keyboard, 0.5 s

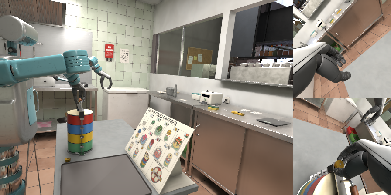R -408 224 1049, 0 100 -1, 28 1 96, 20, tips 15 30 124, 24 65 125, 6 64 125. L -313 162 1357, 0 100 0, -90 0 -44, 28, tips 15 -25 125, 21 -68 126, 4 -69 125. Base. Camera 1279, 1 16 99, 100 -6 0

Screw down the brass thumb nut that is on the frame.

R> r1 e57 x15 thumb 0 4 -2 index 0 -3 -1 middle 0 -2 -1
